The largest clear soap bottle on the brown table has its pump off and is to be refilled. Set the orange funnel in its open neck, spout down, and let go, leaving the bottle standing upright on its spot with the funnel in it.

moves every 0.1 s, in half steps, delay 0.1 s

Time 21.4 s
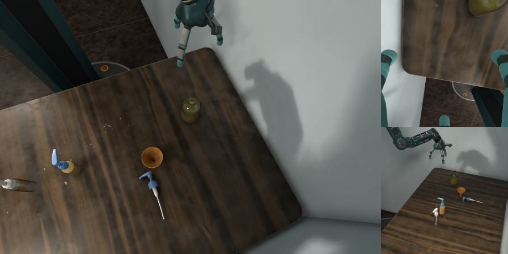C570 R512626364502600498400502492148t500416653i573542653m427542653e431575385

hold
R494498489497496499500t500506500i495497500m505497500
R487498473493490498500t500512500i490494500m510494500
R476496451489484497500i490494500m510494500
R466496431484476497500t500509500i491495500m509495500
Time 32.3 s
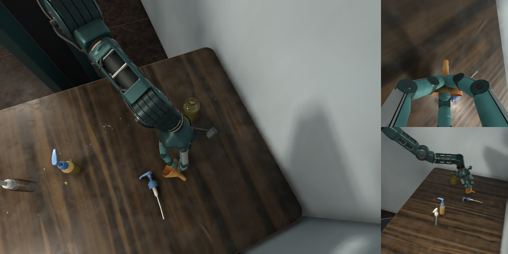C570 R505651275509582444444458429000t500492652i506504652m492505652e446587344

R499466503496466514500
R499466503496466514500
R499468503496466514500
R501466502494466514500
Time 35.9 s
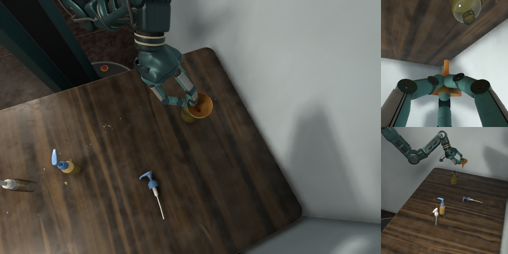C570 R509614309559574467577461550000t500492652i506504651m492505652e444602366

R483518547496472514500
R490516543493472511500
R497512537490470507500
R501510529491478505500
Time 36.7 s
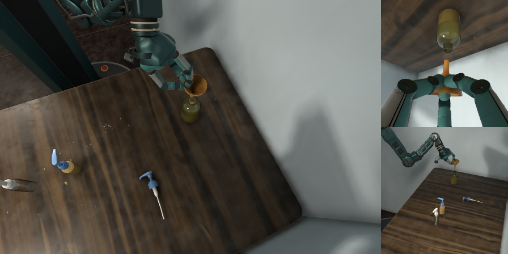C570 R506619323559578477563473573000t500492652i506504651m492505652e437609375

hold
R500502500499498498500
R501516502496498495500
R499530504495500491500
R497534505495500491500
R499532503496500493500
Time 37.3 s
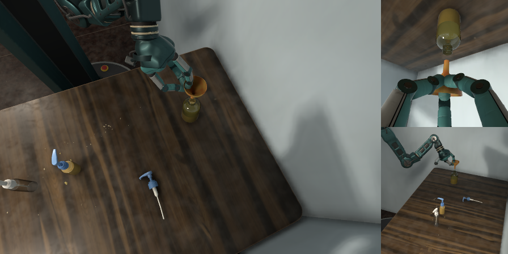C570 R506623324562575476562472574000t500492652i506504651m492505652e432611378

R500530500
R500530500
R500528500
R500526500
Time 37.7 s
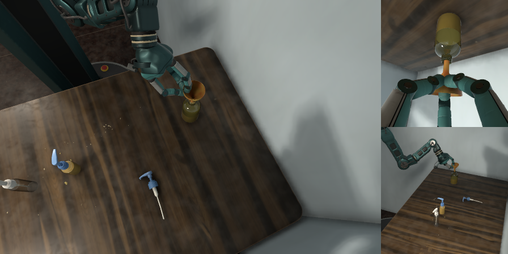C570 R506629324564573475561472574000t500492652i506504651m492505652e429613380

R498524501
R500520500
R500512500
R500504500
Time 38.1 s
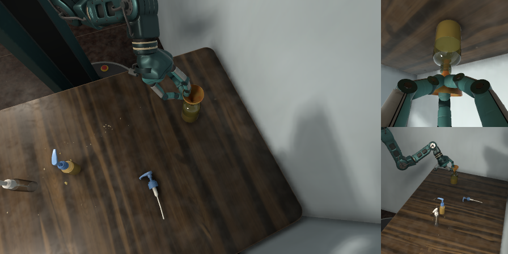C570 R506634324564573475561472574000t500492652i506504651m492505652e427613381

hold
hold
Rt500502499i496498497m503498498
R498498501t500501500i499500500m501500500
Rt500499500i501500500m499500500
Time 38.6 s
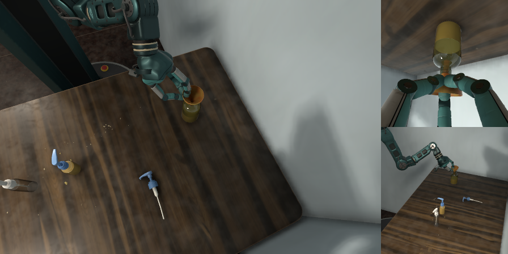C570 R506634324564573475561472574001t500492652i507504651m491505652e427613381

R496498501t500498500i501501500m499501500
Rt500497500i502501500m498501500
R496498501t500497500i503501500m498501500
R496496501t500491500i508505501m493504500
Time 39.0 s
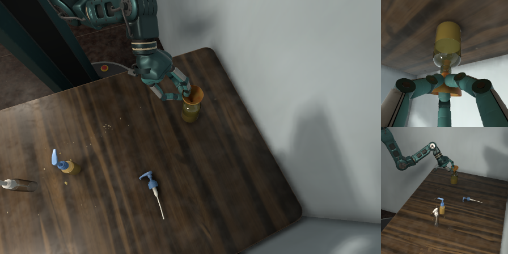C570 R505633324564573475561472574005t500489652i508505651m490506652e427614381

R496492501t500486500i513507501m488507500
R489484506t500482500i517510501m485509500
R478474509t500481500i518510500m483510500
R462458514t500485500i514508500m486508500
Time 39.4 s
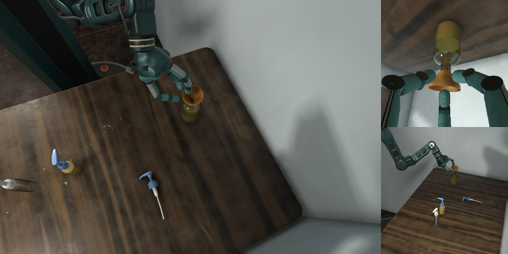C570 R504631325564573475561472574035t500473652i522513652m478513652e427614381

R454446519i509505500
R452444519
R455450518
R466462513
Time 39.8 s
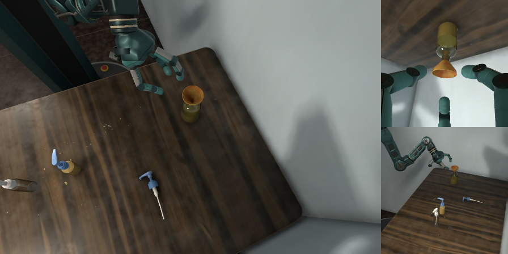C570 R493619329564573475561472574060t500461652i533519652m467519652e424615382

R478474509
hold
R498496501
hold
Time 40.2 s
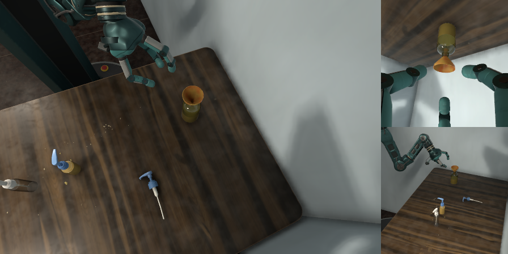C570 R490616330564573475561472574061t500461652i533519652m466519652e424615382

R500500500
hold
hold
hold
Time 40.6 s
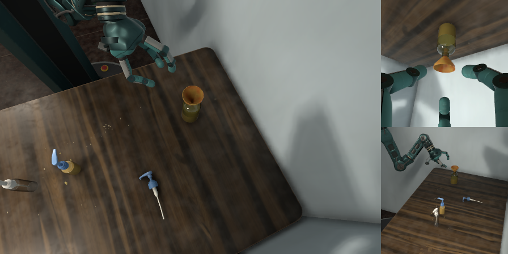C570 R490616330564573475561472574061t500461652i533519652m466519652e424615382

hold
hold
hold
hold
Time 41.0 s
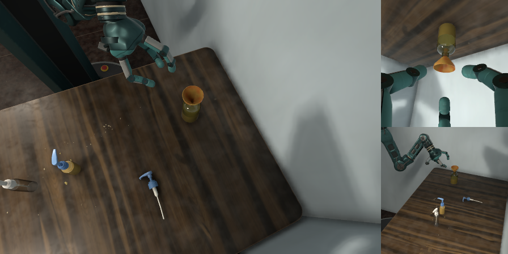C570 R490616330564573475561472574061t500461652i533519652m466519652e424615382

done
